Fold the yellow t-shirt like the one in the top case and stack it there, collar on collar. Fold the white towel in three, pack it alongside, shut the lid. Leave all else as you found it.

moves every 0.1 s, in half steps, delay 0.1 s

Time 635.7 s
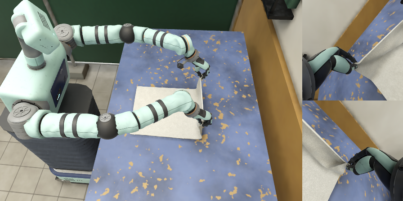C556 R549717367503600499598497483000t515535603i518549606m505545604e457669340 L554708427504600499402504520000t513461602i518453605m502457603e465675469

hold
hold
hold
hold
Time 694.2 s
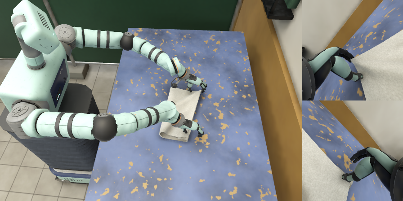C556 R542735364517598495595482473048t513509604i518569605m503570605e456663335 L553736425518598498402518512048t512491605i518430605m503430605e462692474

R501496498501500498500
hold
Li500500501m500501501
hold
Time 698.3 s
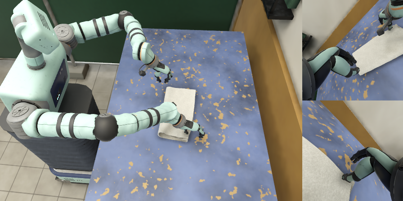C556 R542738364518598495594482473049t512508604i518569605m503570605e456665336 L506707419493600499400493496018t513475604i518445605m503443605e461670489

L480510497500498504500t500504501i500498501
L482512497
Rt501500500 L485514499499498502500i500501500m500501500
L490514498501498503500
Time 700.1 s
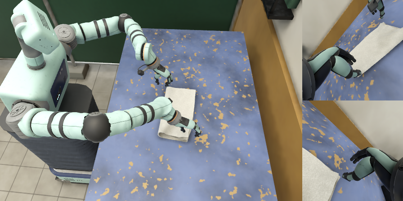C556 R534722358519598494592480467042t513512604i518567605m503567605e451649327 L508713420492600499403493522028t513481605i518440605m503440605e459679494

R456450468498508499500 L522504510498530495500t500502500i500498500m500498500
R453448467498508499500t500499500i500499500 L522504510496532494500t500502500
R449448465500508500500i500499500m500499500 L522504510495532496500t500503500i500498500m500498500
R446450462500510500500t500501500m500498500 L524506509495534496500
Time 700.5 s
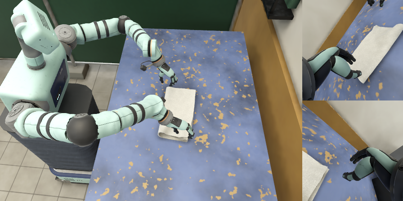C556 R525711351520598492590479461041t513512604i518565605m503567605e444639319 L514714423495600498410496544033t513483605i518438605m503438605e457683497

R445450460497510501500t500506500i500497500 L524508509497534497500t500503500i500497500m500497500
R442450461497508501500t500502500i500499500m500498500 L524510511497534497500i500498500m500498500
R438452459498510499500t500508499i500494499m500497499 L524510511496536494500t500503500i500497500m500497500
R438452459500510500500t500500499i500499500m500498500 L522510510496536494500
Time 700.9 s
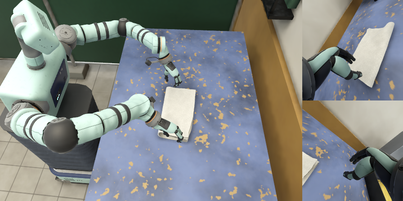C556 R512701342520597490587477455034t513517604i518563605m503564605e433630310 L520717425497600496426500567038t512486605i518435605m503435605e456688497

R438454459499510502500t500499500 L522512510496536494500t500504500i500497500m500497500
R436458460497510501500t500498500m500499500 L522514510496536494500t500502500
R436460460498510499500m500499500 L520516510496534494500t500503500i500497500m500497500
R437460463498508499500t500501500i500499500m500498500e449496459 L518516509498534495500
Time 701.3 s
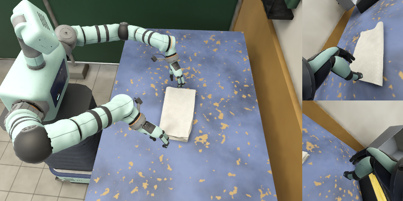C556 R499692333521597488583476450033t513517604i518562605m503563605e421625301 L525721427499600493447505584045t512489605i518432605m503432605e457692493

R437464463497508501500t500506500i500496500e451508455 L518516509497534497500t500504500i500497500m500497500
R439466464499510502500t500501500i500498500m500498500e453516456 L516516508497532497500t500502500
R441470469499510502500t500505499i500496499m500498499e457524456 L512518507498530495500t500503500i500497500m500497500
R442472472498508499500t500498500i500499500m500501500e457524460 L512516507498528495500t501503500i500497500m500497500
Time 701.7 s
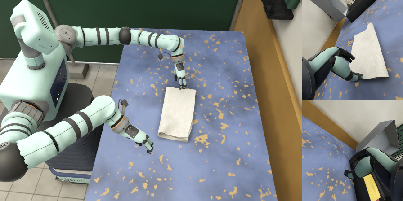C556 R486685326520597487580476445027t513520604i518559605m504560605e409628291 L529725429499600491470508595051t512492605i518429606m503429605e459693486

R444474472498508499500t500499500i500501500m500499500e460524465 L508516507497526497500
R447476476t500499501i500501501e461522472 L504516506497524497500t500503500i500497500m500497500
R452480480499506502500t500504500i500497500e465518478 L503516503500522496500i500498500m500498500
R454484480499508502500t500501500i500499500e471520480 L501516503500522496500t500502500i500498500m500498500
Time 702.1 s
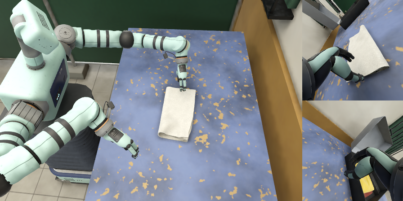C556 R475680320520597486577475441027t513520604i518559606m504560605e399633283 L531730430500599489489511599057t513496605i518425606m503425605e461693478

R459486484e475522482 L501512503499520497500
R465488486498504499500e480522484 L497510501499516497500
R478492491
hold
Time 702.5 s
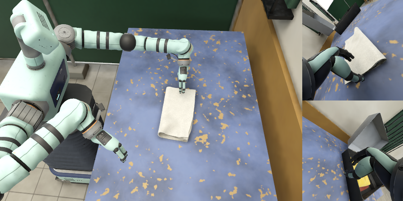C556 R468678317520597484575474439026t513520604i518558605m504559605e393638280 L532733430500599488501512599059t513496605i518425606m503425605e463690471

L497496503500500500500
hold
R497498501
hold
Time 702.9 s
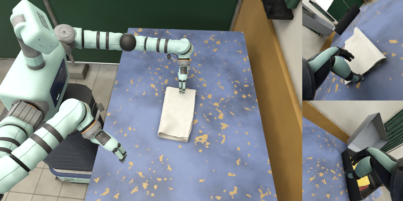C556 R468678317520597484575475439026t513520604i518558605m504559605e394638280 L532733430500599488501512599059t513496605i518425606m503425605e463689470

hold
R497496503 L492496503
L490496503
R497496503 L492496503
hold
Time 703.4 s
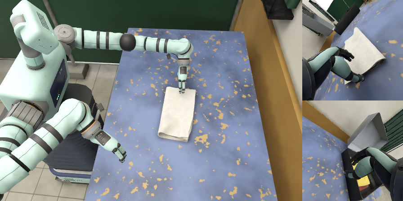C556 R468678317520597484575475439026t513520604i518558605m504559605e394638280 L531733430500599488501512599059t513496605i518425606m503425605e463690472

hold
hold
L496502500500498500500
L495506502
L493510502500496500500
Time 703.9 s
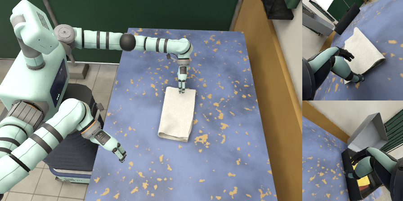C556 R467678317520597484575475439026t513520604i518558605m504559605e394638280 L531733431500599488500512599059t513496605i518425606m503425605e463691472

L493512502498494499500t500501500i500499500
L494514504498494499500t500496500i500503500m500502500
L496514505500494500500t500500499i500501500m500501500
L494514504500494500500t500493500i500504500m500503500
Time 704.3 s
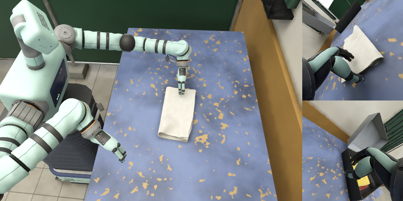C556 R467678317520597484575475439026t513520604i518558605m504559605e394638280 L531737431500599487496513599057t513495605i518426606m503425605e461694475

L495512502t500501500i500499500m500499500
L495510502498496499500i500499500m500499500
L495508502
L497502503500498500500
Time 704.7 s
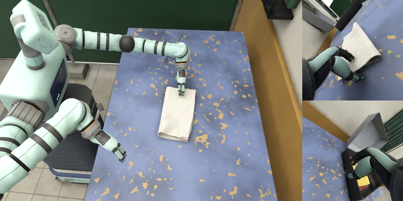C556 R467678317520597484575475439026t513520604i518558605m504559605e394638280 L531740431501599487492513599056t513495605i518426606m503425605e460697476

hold
hold
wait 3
L498498499
Lm500501501
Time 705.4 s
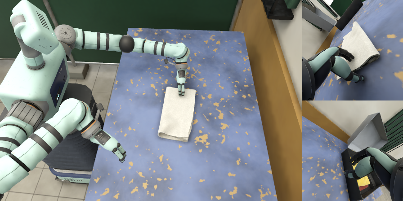C556 R467678317520597484575475439026t513520604i518558605m504559605e394638280 L531741431501599487492513599057t513495605i518425606m503425605e461697476

hold
Li500500499
hold
hold
L496502500m500500499
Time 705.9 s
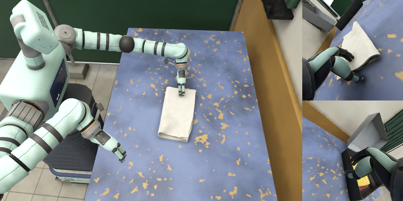C556 R467678317520597484575475439026t513520604i518558605m504559605e394638280 L531741431501599487492513599057t513496605i518425605m503426606e461697475

L496504500i500500501
L497504501
L497506501t500498500i500504500m500501500
L496506500498500499500t500489500i500510500m500504500
